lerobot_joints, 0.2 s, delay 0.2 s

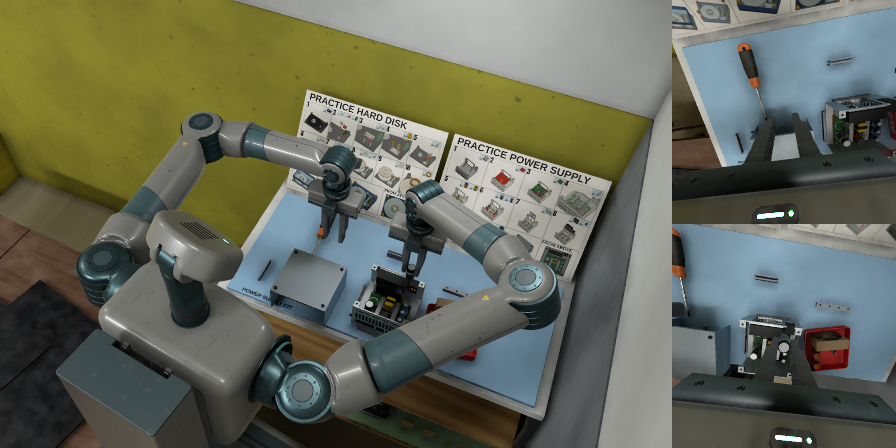R joints 116 42 -118 112 104 -74 56, 561 -231 166, 1 -1 -100, 13 -99 1, 21. L joints 90 16 -85 99 90 -95 91, 565 -8 142, 0 0 -100, 12 -99 0, 32. Torso joints 658. Base. Camera -365 -507 1496, 55 29 -78, 51 -86 4
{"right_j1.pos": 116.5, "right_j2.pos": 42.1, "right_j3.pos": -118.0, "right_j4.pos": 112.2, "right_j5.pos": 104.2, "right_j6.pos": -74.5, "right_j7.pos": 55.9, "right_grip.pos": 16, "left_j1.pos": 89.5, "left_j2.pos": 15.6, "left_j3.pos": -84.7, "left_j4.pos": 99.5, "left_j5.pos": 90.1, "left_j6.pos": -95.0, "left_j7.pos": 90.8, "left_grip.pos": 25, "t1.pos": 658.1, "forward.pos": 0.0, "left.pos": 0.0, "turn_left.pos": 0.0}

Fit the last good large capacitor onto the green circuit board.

{"right_j1.pos": 116.4, "right_j2.pos": 36.6, "right_j3.pos": -117.3, "right_j4.pos": 121.4, "right_j5.pos": 103.0, "right_j6.pos": -70.4, "right_j7.pos": 69.9, "right_grip.pos": 11, "left_j1.pos": 89.5, "left_j2.pos": 15.5, "left_j3.pos": -84.7, "left_j4.pos": 99.4, "left_j5.pos": 90.0, "left_j6.pos": -95.0, "left_j7.pos": 90.8, "left_grip.pos": 25, "t1.pos": 658.2, "forward.pos": 0.0, "left.pos": 0.0, "turn_left.pos": 0.0}
